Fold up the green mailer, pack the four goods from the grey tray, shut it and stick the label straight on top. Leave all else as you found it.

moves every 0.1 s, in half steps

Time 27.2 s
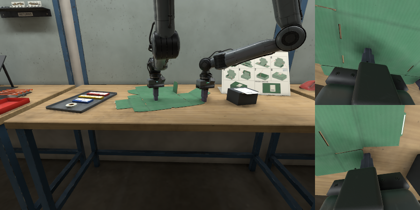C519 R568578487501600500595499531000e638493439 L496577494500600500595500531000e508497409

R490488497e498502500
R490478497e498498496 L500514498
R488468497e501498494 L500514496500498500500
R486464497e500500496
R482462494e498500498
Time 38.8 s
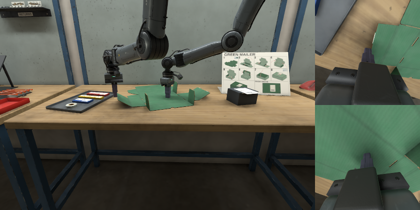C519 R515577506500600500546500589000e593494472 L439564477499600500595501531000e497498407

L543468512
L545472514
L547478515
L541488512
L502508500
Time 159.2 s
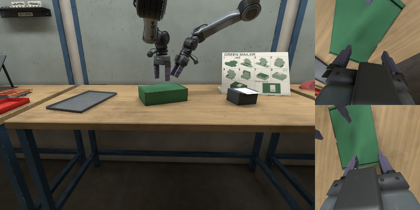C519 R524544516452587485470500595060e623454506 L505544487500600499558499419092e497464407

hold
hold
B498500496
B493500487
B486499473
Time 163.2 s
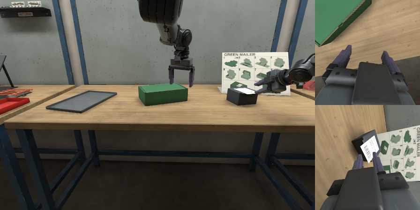C519 R625552457475550583508416553031e688460386 L527545454503599516590504456092e504473362

R514510475533502489497 L440502478506468499500
R510514485531500489500 L440500480504466496500
R508518497531500489497 L442500480504466496500
R503520514531502491500 L447500483504470498500
R495524526527500491500 L449502483504472498500
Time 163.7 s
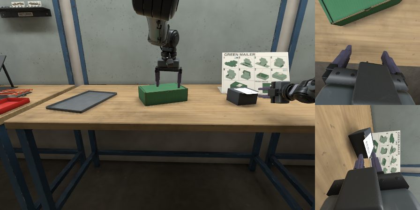C519 R628556454479525595500403525025e668469380 L511545448499598521599503486092e502471351

R494520520519500494500 L449500485504470496500
L445500483506468497500
L444502478506468499500
L442502478504466498500
R500502502500500498500 L453500485504474498500
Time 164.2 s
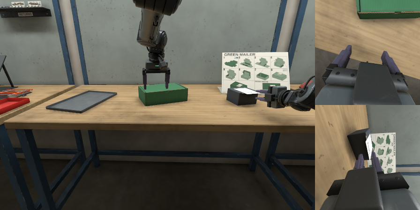C519 R627558457480517596497402517025e654473383 L496545443495597525599501517092e504469344

L479500492502488498500
L496500498
hold
hold
R494500523
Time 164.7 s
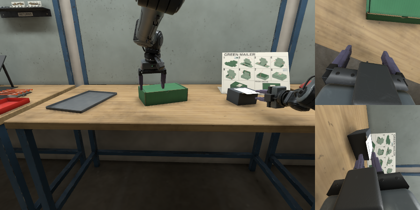C519 R627559457480517596496402517025e654473383 L493545442495597525598500522092e505469343

R489500547
R489500553
R492500539
R494502520
hold
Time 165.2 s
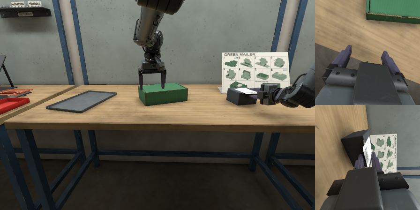C519 R625559467480517596496401517025e653474389 L493545442495597525598500522092e505469343

R500500500
R500500498500500500497
R500500500
R500500500
hold
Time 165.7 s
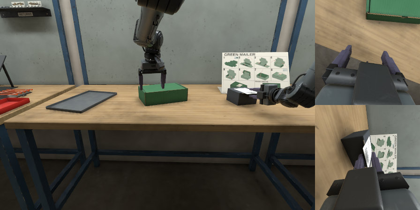C519 R624559467480517596496402517025e653474389 L493545442495597525598500522092e505469343

hold
R500500500500500500497
hold
R500500500500500500497
hold
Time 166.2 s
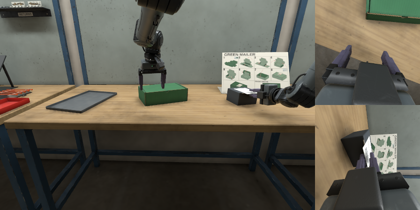C519 R625559467480517596496402517016e653474389 L493545442495597525598500522092e505469343

R500500500500500500497
hold
R500500500500500500497
hold
R500500500500500500497
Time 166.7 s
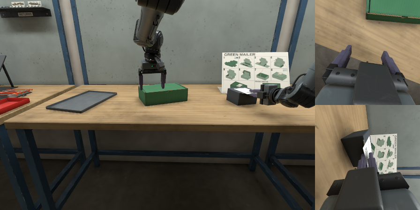C519 R625559467480517596496402517010e653474389 L493545442495597525598500522092e505469343

hold
R500500500500500500497
hold
hold
R500502500
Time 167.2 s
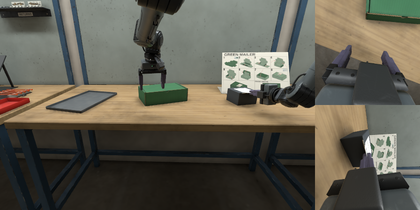C519 R625558467480517597496401516000e652474388 L493545442495597525598500522092e505469343

R500492498
R500482496
R503470492
R503462488
R503456488
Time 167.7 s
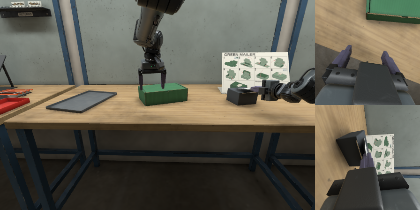C519 R625552466480518596496402517000e664471386 L493545442495597525598500522092e505469343

R501450488
R503438486
R503432488
R503456494
hold
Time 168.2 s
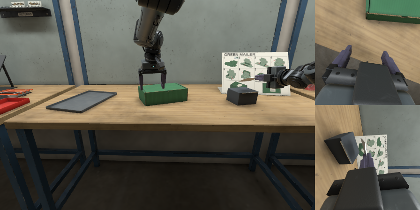C519 R626538463480518596496402517000e680465384 L493545442495597525598500522092e505469343

hold
R500500500
B500500501
B501501505
B501503513
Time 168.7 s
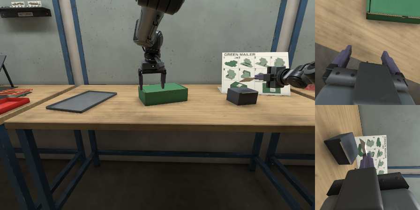C519 R625537463479517596496402517000e680465385 L493545441495597525597500523092e505469342

B501504523
B501506533
B502508542
R498500500 B502510550
B502511557
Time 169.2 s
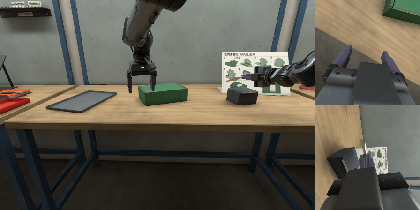C519 R608537468466517593494401516000e673465398 L480545428491597524593500536092e506469332

B503512563
B503512569
B503513573
B503514577
B503515579
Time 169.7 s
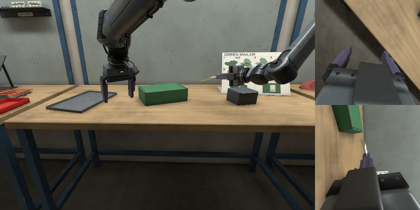C519 R574537470443517580490402514000e655465420 L461545398485597521581500559092e512469312

B503515579
B503515578
R500500500498500500500 B503515577
B503514575
B503513571
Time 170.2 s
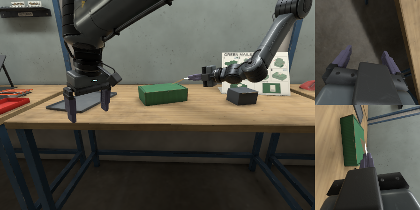C519 R536537462422518560486402511000e630465438 L450545360479597516559500580092e524469292

B503512565
B502511559
B502510552
B502508545
B502507536
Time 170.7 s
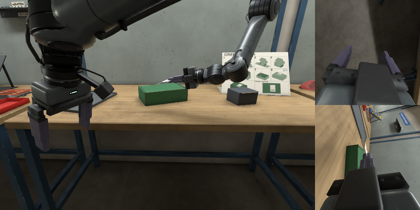C519 R512537449411518541484402508000e608465446 L450545331476597511540500591092e537469281

B501505527
B501503517
B500501508
hold
hold
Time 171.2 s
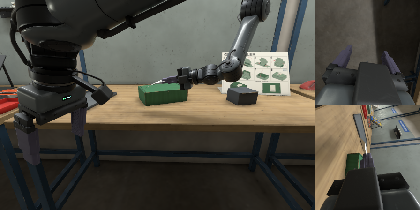C519 R506537445408518536483402507000e602465448 L451545323476597509535500594092e540469278

hold
R500500500
hold
hold
hold
R499502528500514500500
